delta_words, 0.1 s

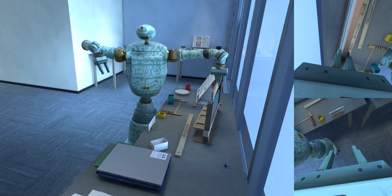R -323 362 1550, 41 88 -24, -51 1 -86, 56. L 528 409 1413, 1 100 2, -91 1 42, 12. Base. Camera 744, 1 35 94, 100 -2 0

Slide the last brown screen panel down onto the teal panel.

R right 0 L right 1 down 4 tipaway 0 close 12 B500500500
